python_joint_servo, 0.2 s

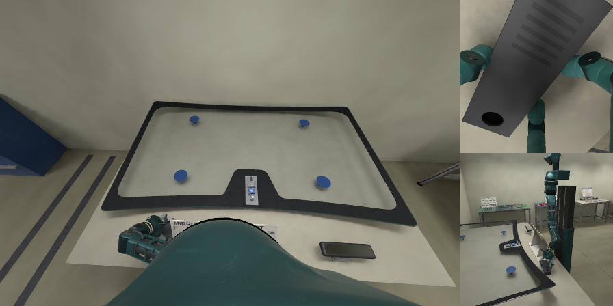R joints -66 15 68 -40 -83 -89, 300 320 30, 0 0 -100, -94 35 0, 61, tips 0 -52 152, 28 16 150, -28 16 150. Torso joints 833. Base. Camera 104 -9 900, 60 -7 -79, -12 -99 0
arm.servo_j([-1.150, 0.260, 1.192, -0.704, -1.440, -1.546])
arm.gripper.move(0.061)
arm.move_thumb(0.000, -0.052, 0.152)
arm.move_index(0.028, 0.016, 0.150)
arm.move_middle(-0.028, 0.016, 0.150)
torso.move(0.833)
base.move(0.000, 0.000, 0.000)

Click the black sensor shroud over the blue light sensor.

arm.servo_j([-1.149, 0.258, 1.217, -0.702, -1.456, -1.561])
arm.gripper.move(0.042)
arm.move_thumb(0.000, -0.013, 0.141)
arm.move_index(0.006, 0.002, 0.139)
arm.move_middle(-0.005, 0.001, 0.139)
